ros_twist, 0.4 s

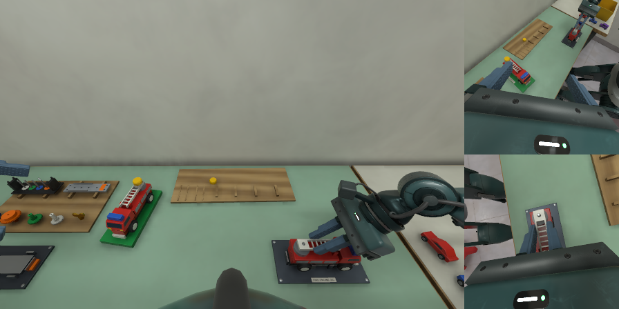R 307 -188 97, 0 58 -81, 100 0 0, 21. L 290 335 278, 38 -73 -57, -90 -42 -6, 110. Base. Head 0 40. Camera 114 0 509, 77 0 -64, 0 -100 0

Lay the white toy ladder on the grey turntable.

right_twist: {linear: {x: -0.001, y: 0.000, z: -0.008}, angular: {x: 0.00, y: 0.00, z: -0.03}}
right_gripper: {position: 0.000}
left_twist: {linear: {x: 0.000, y: 0.000, z: 0.000}, angular: {x: 0.00, y: 0.00, z: 0.00}}
left_gripper: {position: 0.110}
cmd_vel: {linear: {x: 0.000, y: 0.000}, angular: {z: 0.000}}
head: {pan: 0.00, tilt: 0.00}
